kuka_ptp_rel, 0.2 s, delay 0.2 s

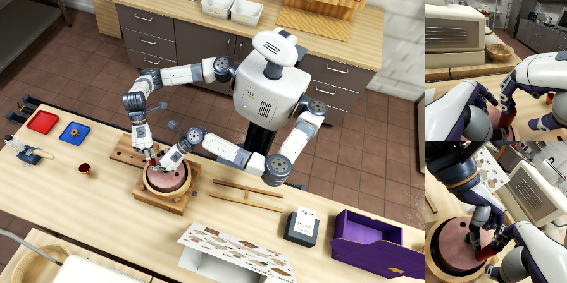R joints 72 54 -43 96 88 -84 -10, 571 -257 1103, 2 2 -100, 68 73 3, 31, tips 15 25 125, 24 69 126, 6 71 125, -10 40 66, -22 39 59. L joints 93 2 -88 87 46 -65 124, 583 -219 1076, 13 -66 -74, -97 -22 2, 27, tips 15 -17 124, 15 -75 125, 7 -44 68, -10 -41 61, -22 -40 55. Torso joints 678. Base. Camera 937 243 2134, -46 -26 -85, -55 83 4

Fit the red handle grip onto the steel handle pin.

R: PTP_REL {A1 -0.81, A2 0.34, A3 -0.02, A4 0.32, A5 -0.12, A6 0.71, A7 -0.22}
R: GRIP(31.7)
R: SET_middle({middle_x -0.6, middle_y -1.6, middle_z -0.3})
L: PTP_REL {A1 -1.11, A2 8.03, A3 -0.52, A4 8.51, A5 -1.83, A6 1.15, A7 1.73}
L: GRIP(25.3)
L: SET_index({index_x 0.0, index_y 1.3, index_z 0.6})
L: SET_ring({ring_x 0.0, ring_y 0.2, ring_z 1.1})
